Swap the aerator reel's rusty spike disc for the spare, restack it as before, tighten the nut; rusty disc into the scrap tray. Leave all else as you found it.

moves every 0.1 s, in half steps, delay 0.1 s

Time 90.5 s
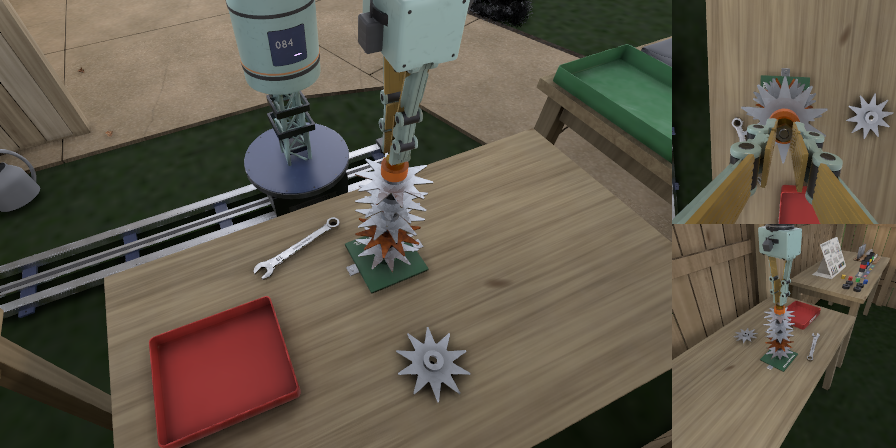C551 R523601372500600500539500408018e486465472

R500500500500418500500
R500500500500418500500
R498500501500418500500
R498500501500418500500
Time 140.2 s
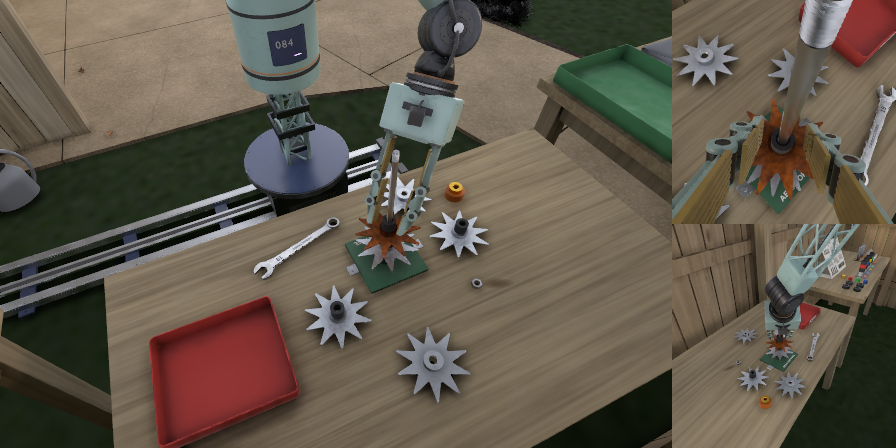C551 R523647373474585454412500548052e511479471

hold
R500500500
hold
hold
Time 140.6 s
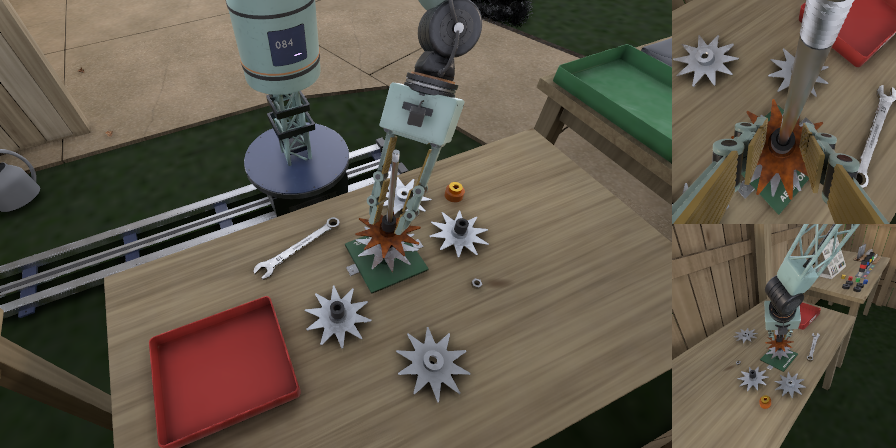C551 R523647373474585454412500548029e511479471

hold
hold
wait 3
R500484500
R500464500
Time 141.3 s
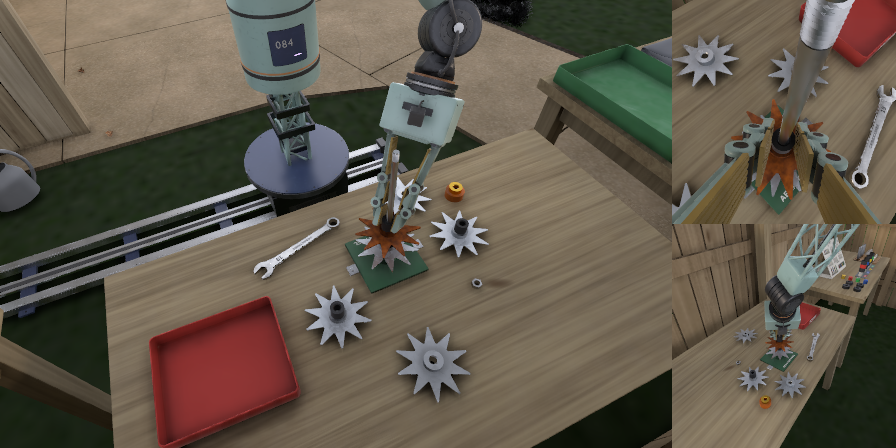C551 R523647373474585454412500548026e510479472

R500432500
R500410500
R498394501
R500392500
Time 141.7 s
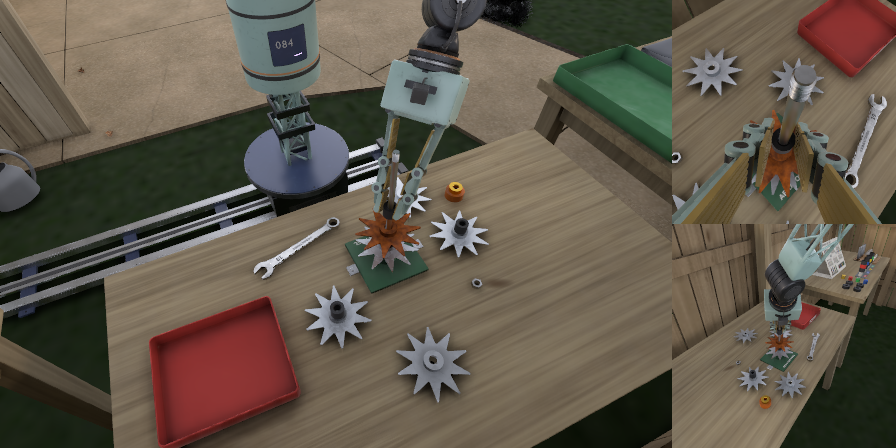C551 R523634373475585453412500548026e507471477

R500394500
R500392500
R500392500
R500396497
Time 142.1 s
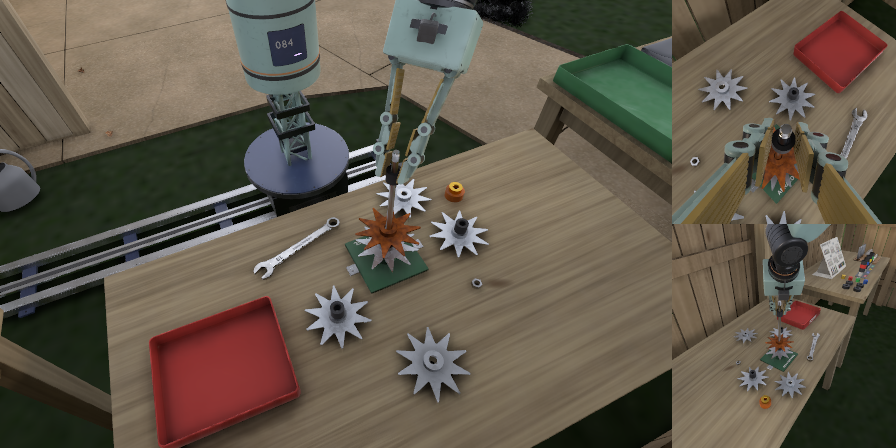C551 R523610373475585454412500548027e502457486

R501412494
R503434488
R508466468
R513492449
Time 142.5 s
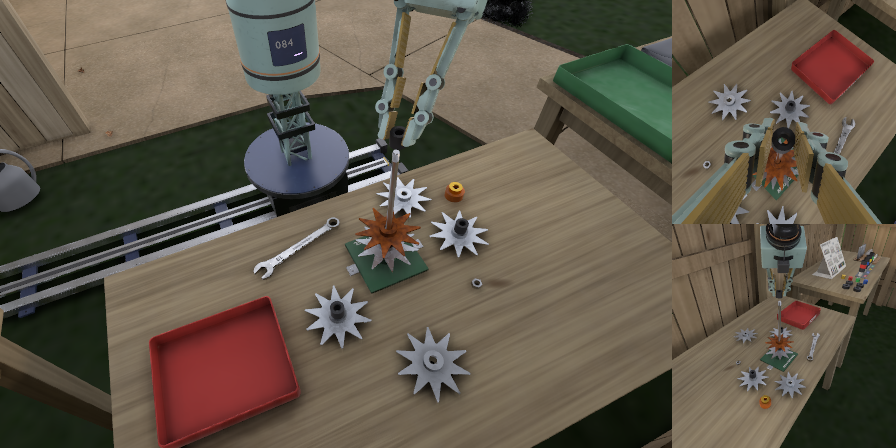C551 R524591371475585454412500548026e497449493

R520524428
R524544417
R525560412
R523568413
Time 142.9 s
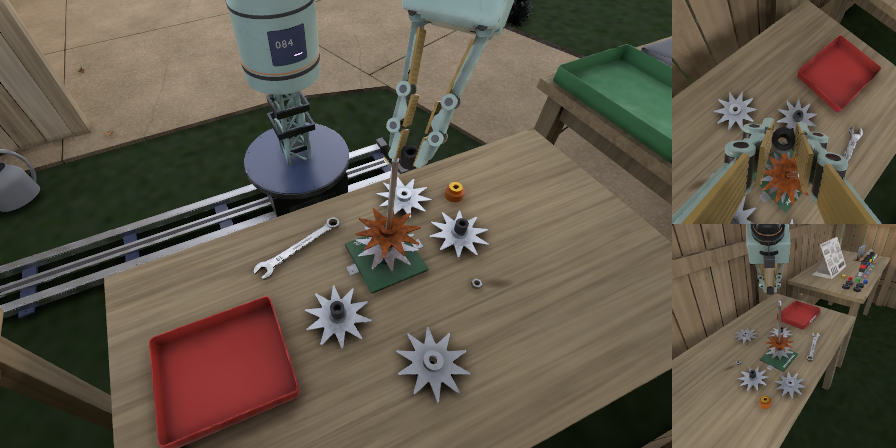C551 R527594358474586456413499549026e501460484

R521572417
R520576418
R518578422
R519582424
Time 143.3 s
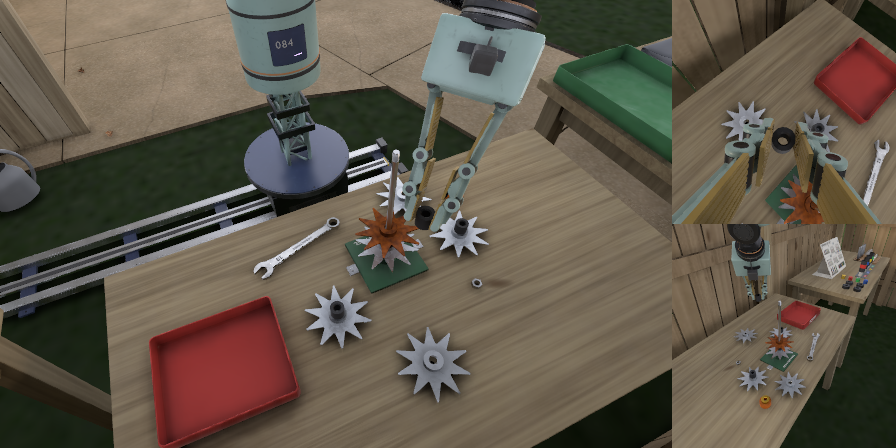C551 R533610339473586456413498549026e507484466

R520586428
R520588431
R517590434
R517594438
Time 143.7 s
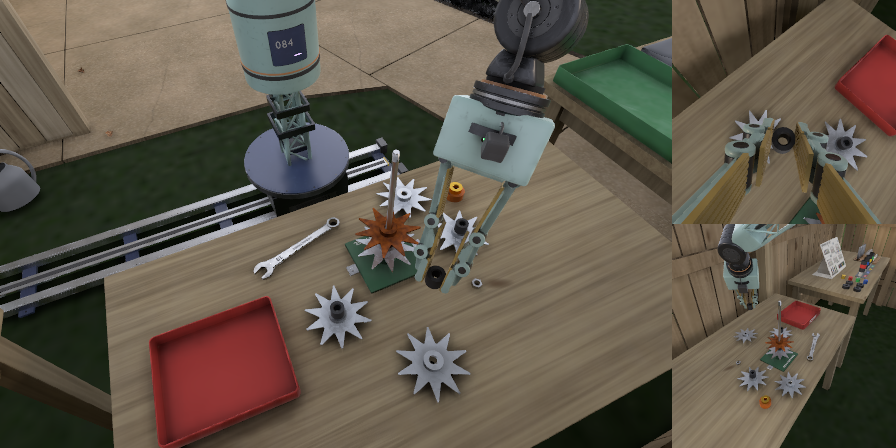C551 R537628324473586456413498549026e511507455

R515600445
R511600456
R505596471
R502586486
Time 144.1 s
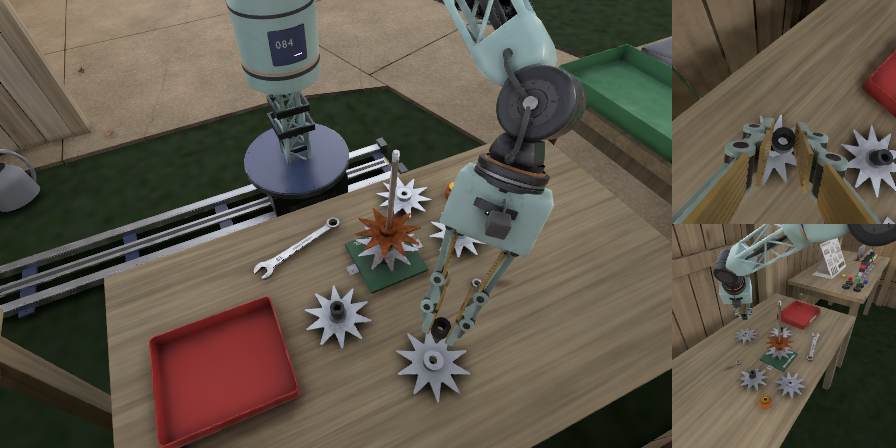C551 R540648314473586456413498549026e514530447

R501568494
R500548500
R500528500
R500512500
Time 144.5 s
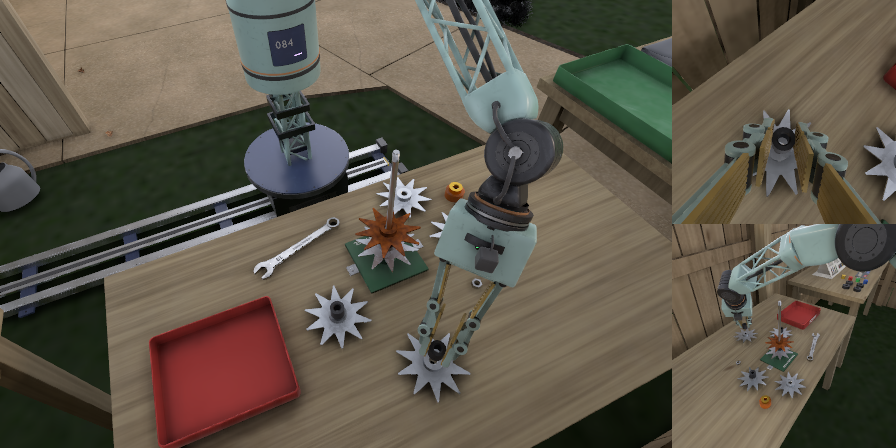C551 R540661313474585454412500548026e515537446

R500504500
hold
hold
hold
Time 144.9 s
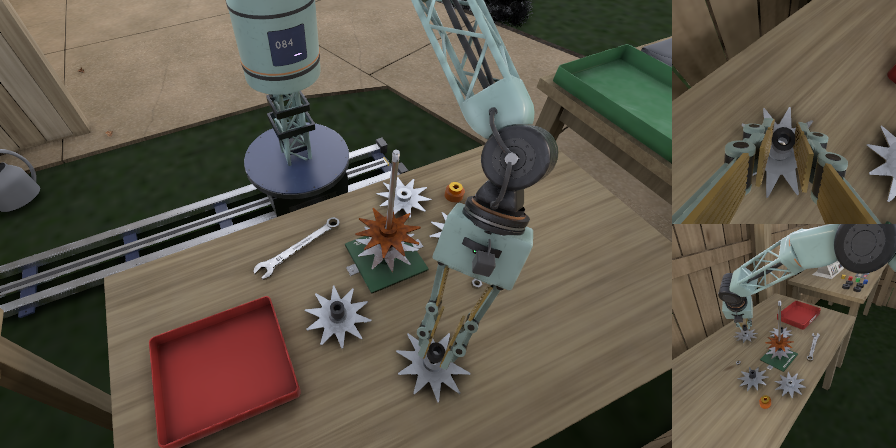C551 R540662312474585453412500548026e515537446

R502516499
R503530500
R502534499500500500500
R502524499
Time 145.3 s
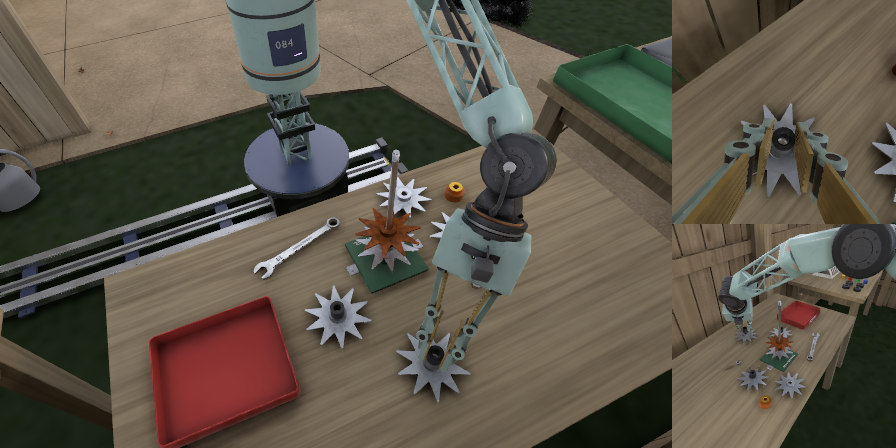C551 R541667312474585454413499548026e515542445

hold
R500504500
hold
hold
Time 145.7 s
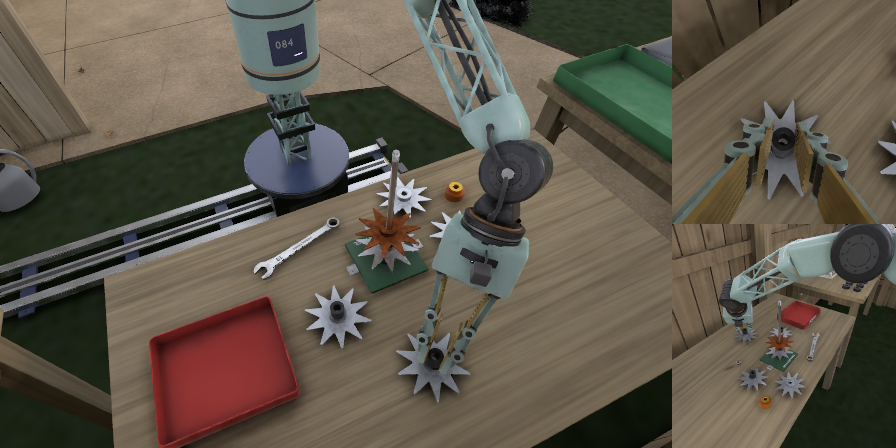C551 R541669312474585454412500548026e515543445

R500502500500500500526
hold
hold
hold
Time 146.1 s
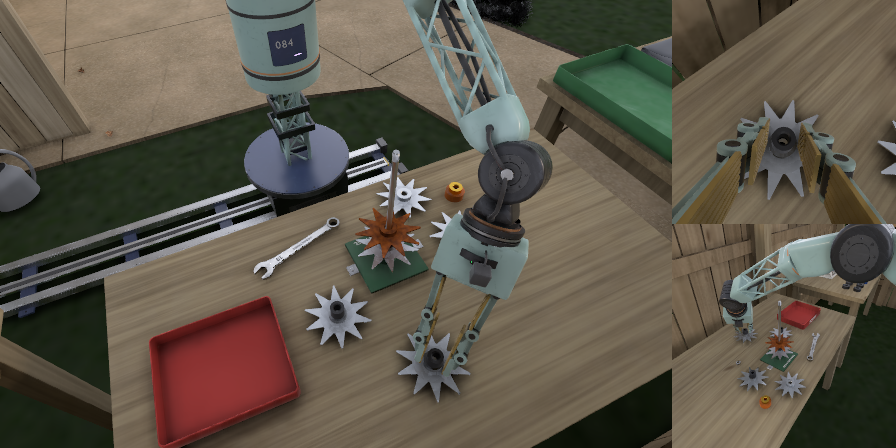C551 R541669312474585454412500548045e515543445

hold
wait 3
R498484501500500500506
R500462503
R497432512500502500500
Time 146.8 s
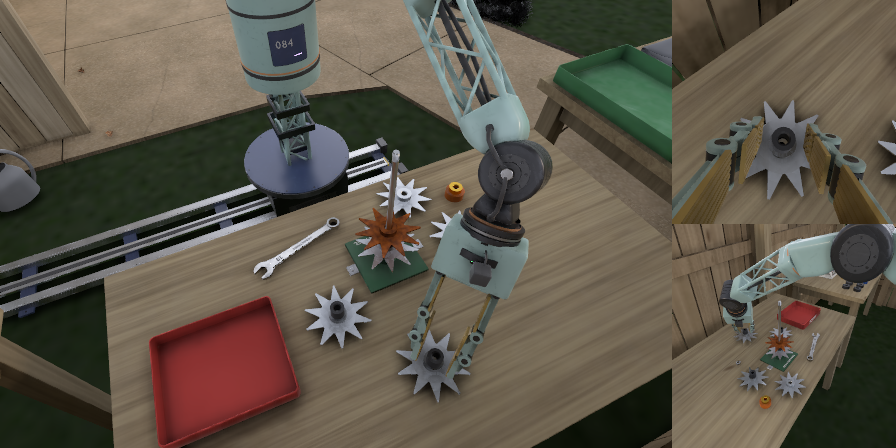C551 R541668312474585454412500548053e515542445

R494412522500506500500
R490400533503510500500
R490400539503514500500
R489404544503518500500
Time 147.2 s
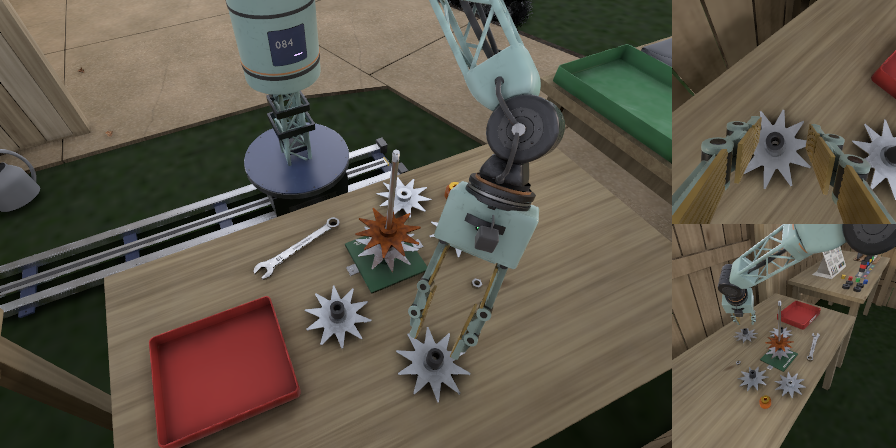C551 R539648318473584454415501552059e514520451

R487402548504522502500
R485404552504522502500
R485408555504522502500
R483406559504524502500
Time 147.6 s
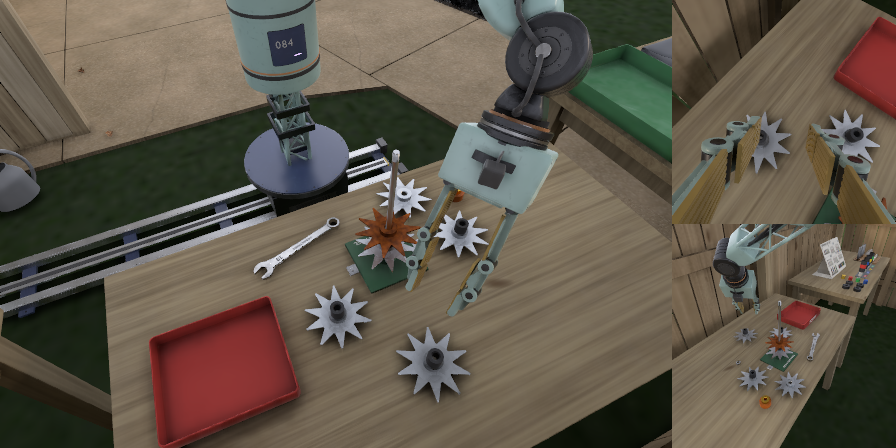C551 R536627328467585458423501563059e513502458

R484410558504524502500
R483412562504524502500
R481412566504522502500
R482418568504522502500
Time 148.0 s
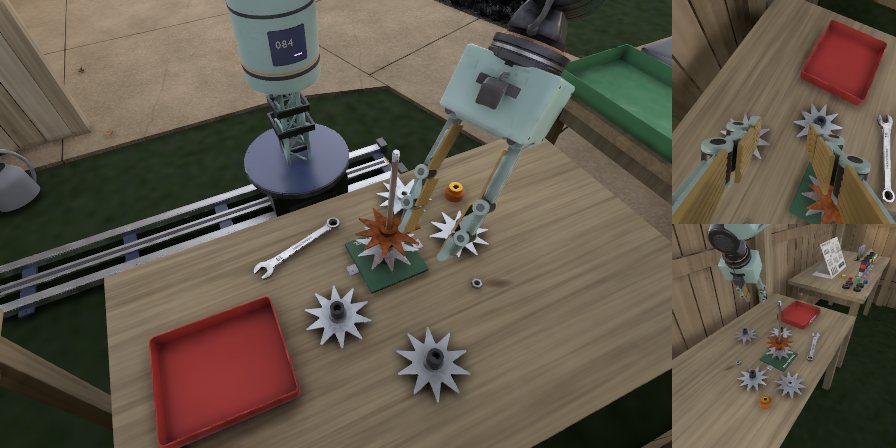C551 R532608341462585463433502575059e512486467

R480422572504524502500
R479430577504524502500
R477442581505522503500
R478470576505518503500
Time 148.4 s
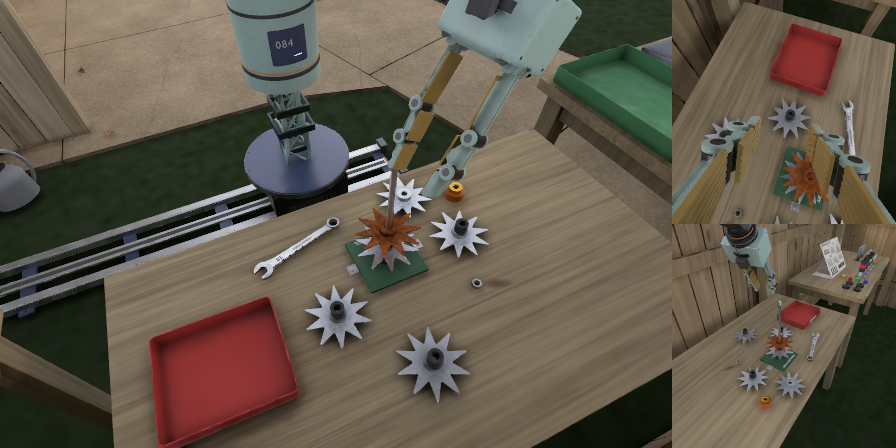C551 R528593355457585469444502583059e510475475

R482500565504516502500
R485536552504514502500
R491564540504514502500
R496590524504510502500
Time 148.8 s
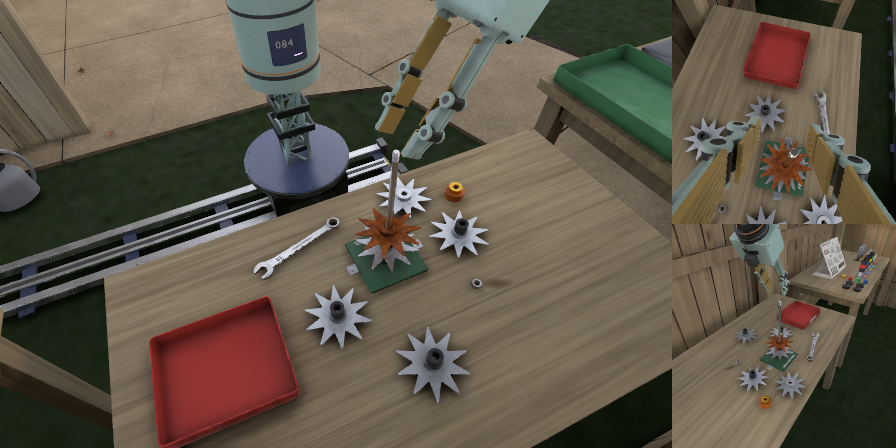C551 R524594370454585474454502589059e509468480

R499604511503506500500
R499610506
R498610501
R500606500
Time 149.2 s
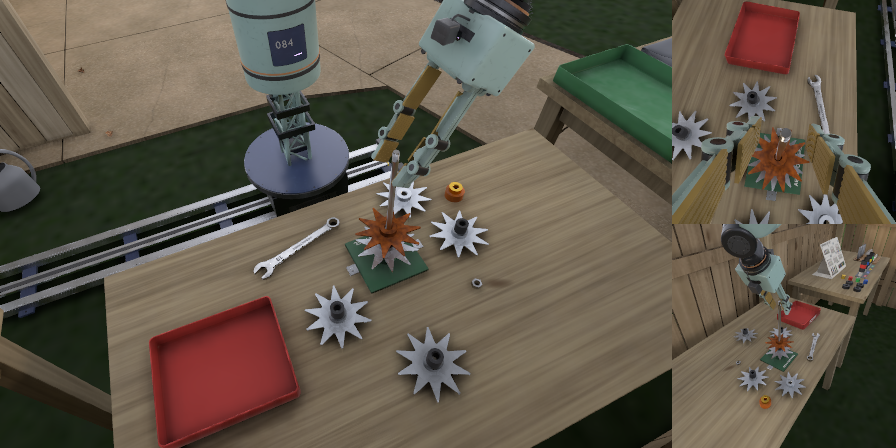C551 R523614372452585477457500590059e513476475

R500608500
R501604502
R500592500
R500576500
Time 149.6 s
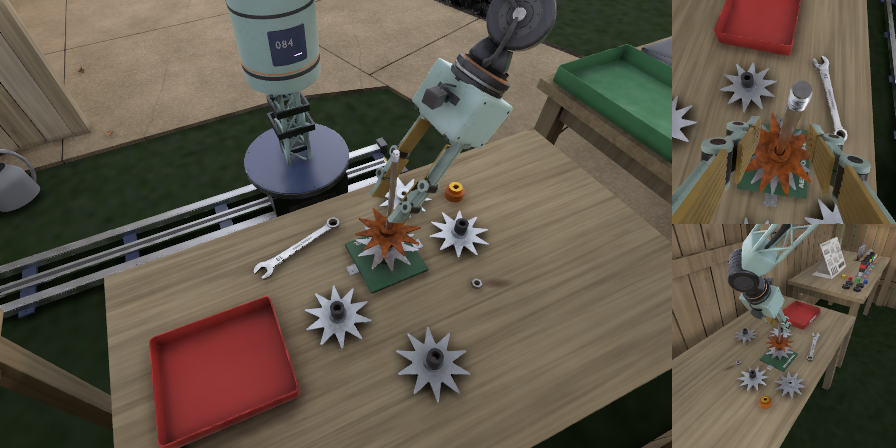C551 R523639372451585478458499591059e518492467

R498556501
R501534502
R501520502
R500508500
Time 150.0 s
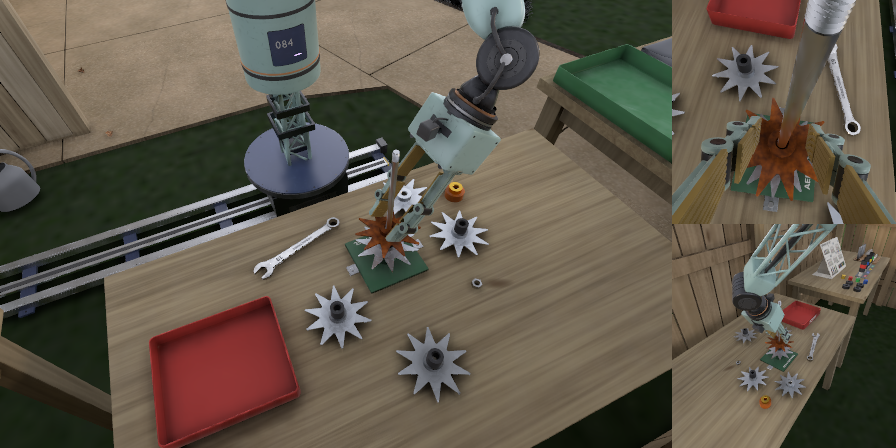C551 R523650372452585478457500590059e519497464

hold
hold
R500500500500500500466
hold
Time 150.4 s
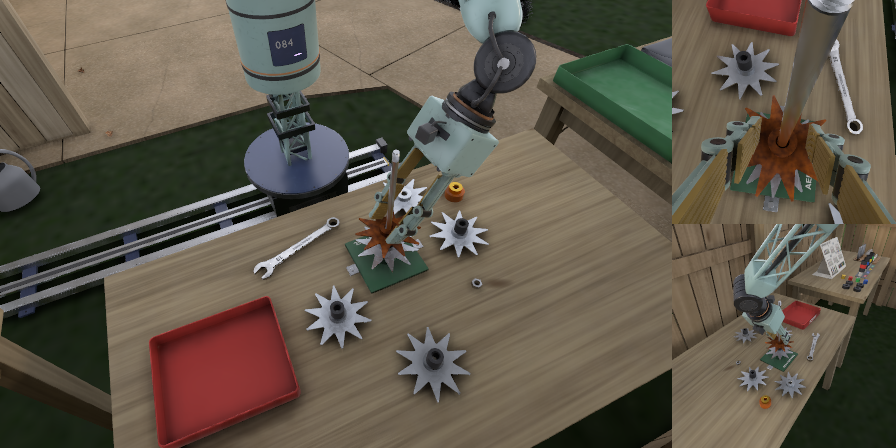C551 R523651372452585477457500590059e519497464

hold
hold
hold
hold
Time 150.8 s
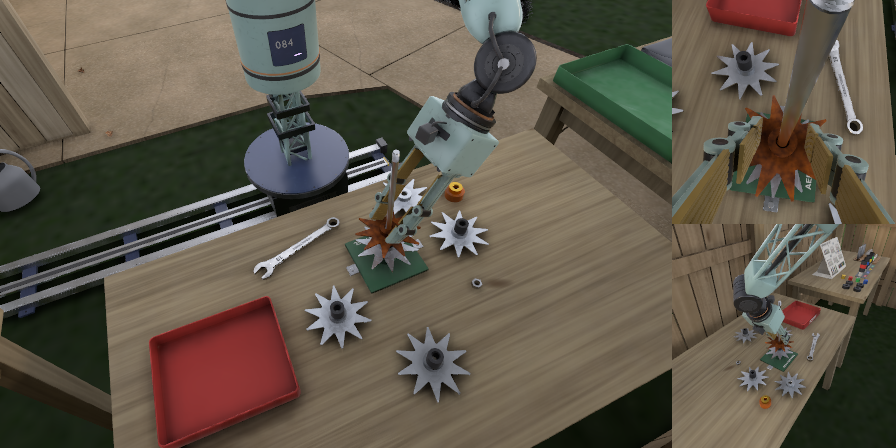C551 R523651372452585477457500590050e519497464

hold
hold
hold
hold
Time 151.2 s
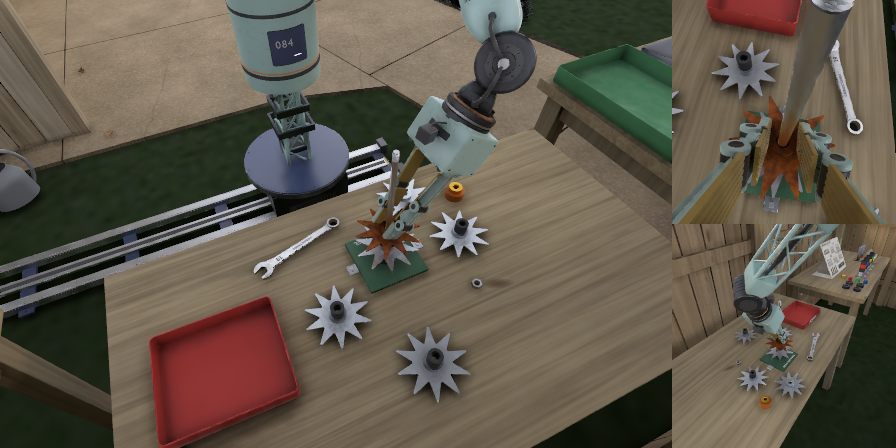C551 R523651372452585477457500590033e519497464

R500482500
R500460500
R501426502
R500402500
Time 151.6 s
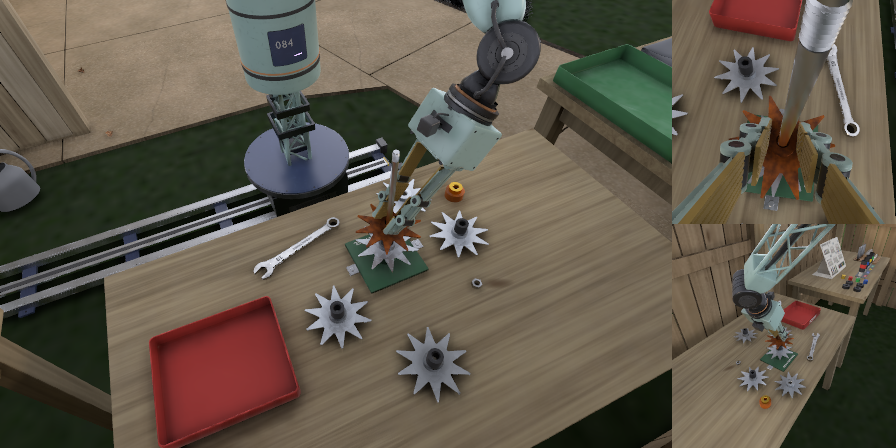C551 R523645372452585477457500590033e519495465

R500386500
R500384500
R500386500
R500386500
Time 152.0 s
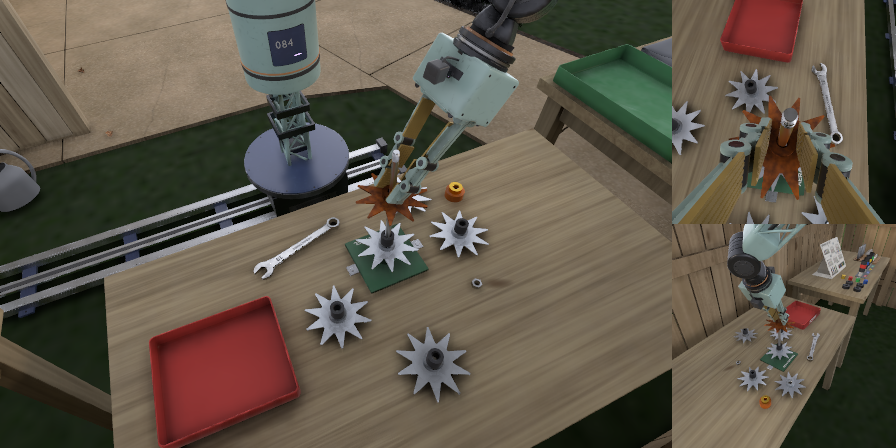C551 R523621372453585477457501590033e514481472

R500386500
R500388500
R499400498
R493416495
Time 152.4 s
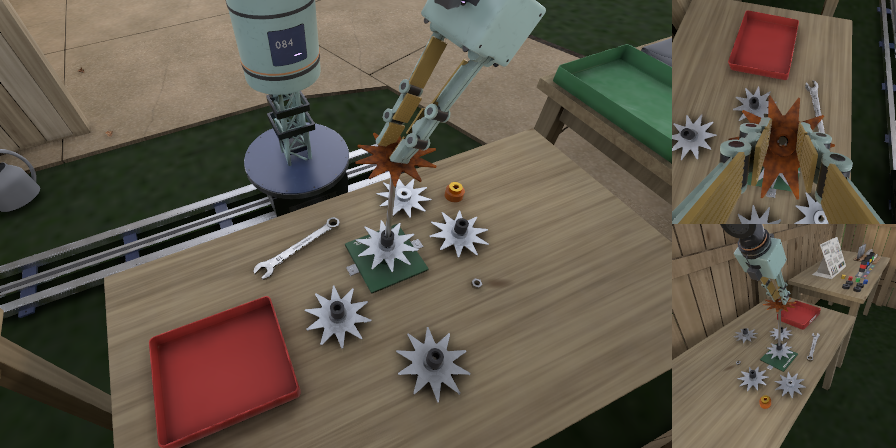C551 R523597372453585477457501590033e510469479

R481442482
R464466470
R442496452
R425516440
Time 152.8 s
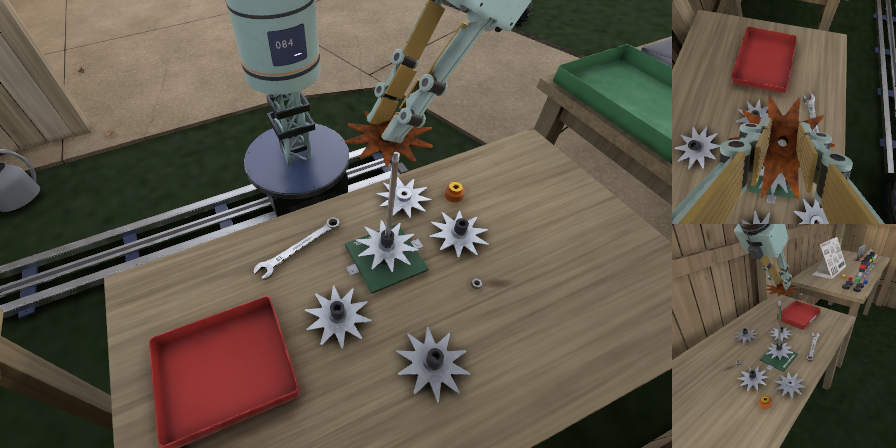C551 R516586366452585478458499591033e504466479

R417532433
R417538433
R419544436
R421548435
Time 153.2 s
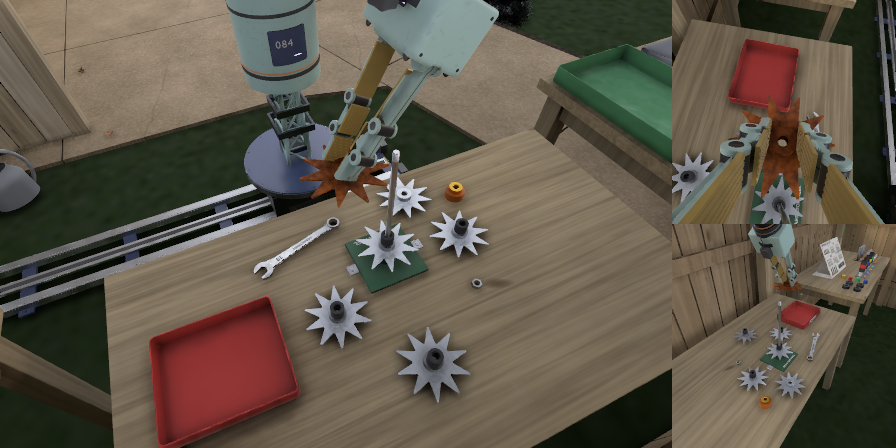C551 R498594352452585479458499591033e495473468

R422554436
R423556438
R425558440
R425560440
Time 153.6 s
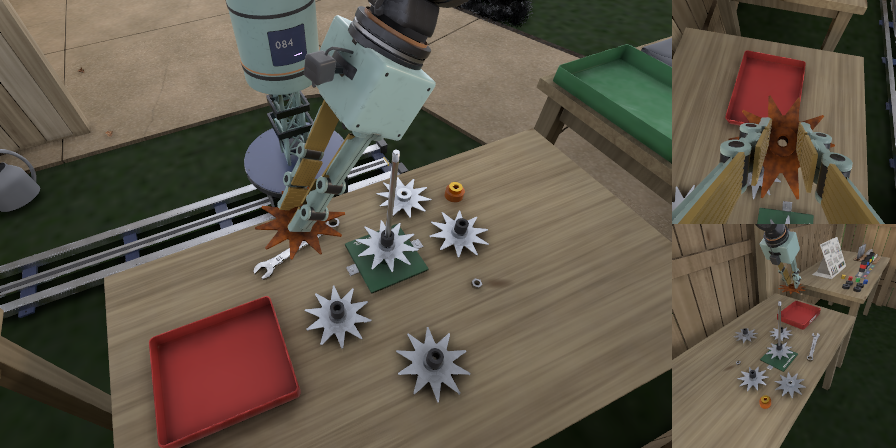C551 R482606338452585479458499591033e488484457

R426564441
R430566443
R433568443
R433572443
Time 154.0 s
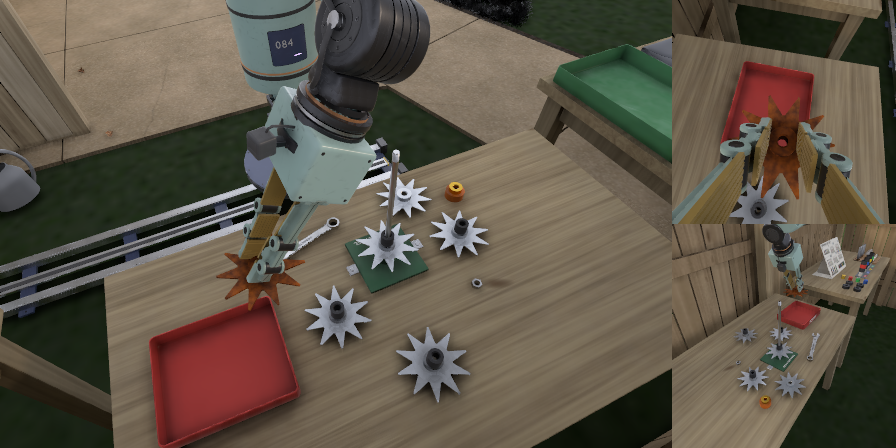C551 R466620326452585479458499591033e480498447

R434576445
R436580448
R444586455
R455590462
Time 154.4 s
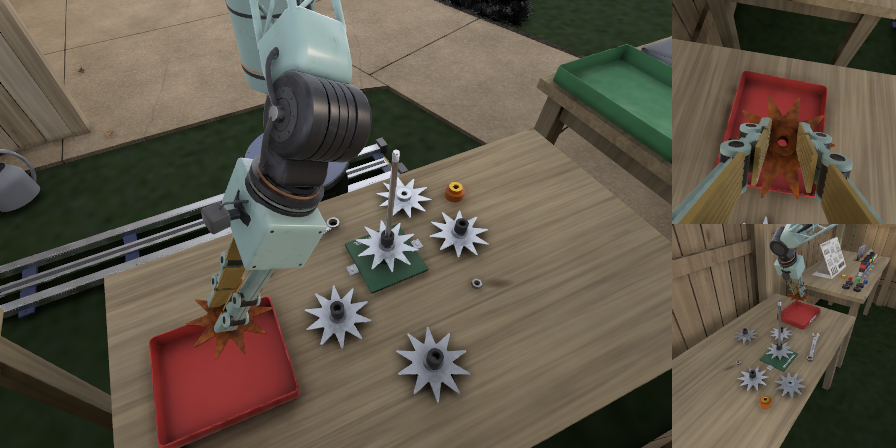C551 R452638315452585479458498591033e472516438

R473586475
R489580489
R498562497
R503544500
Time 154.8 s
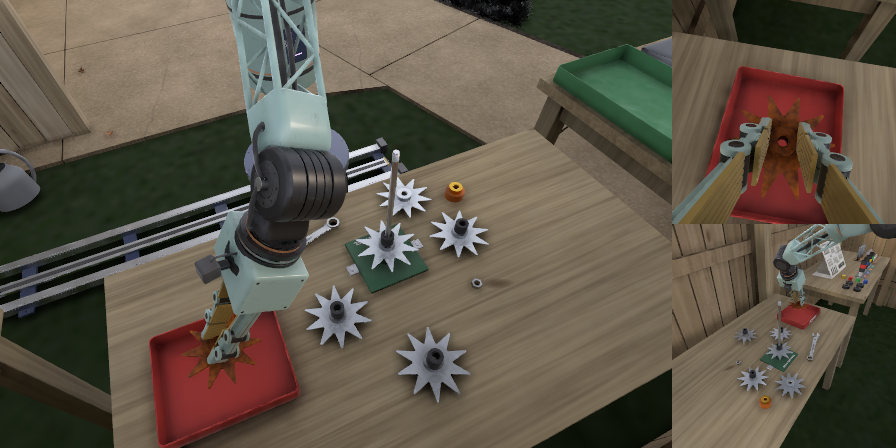C551 R448655311452585478458500591033e471528433

R502526503
R503512500
hold
R500500500
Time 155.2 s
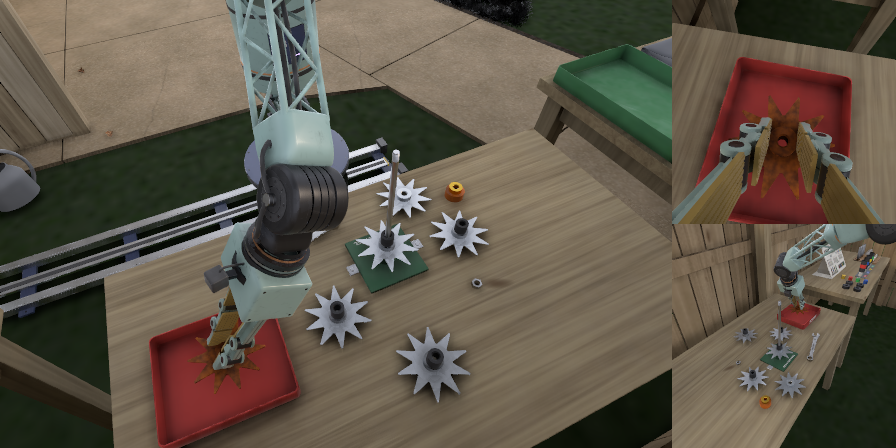C551 R449659312452585477457500590033e471530433

hold
hold
R493506498
R485514494
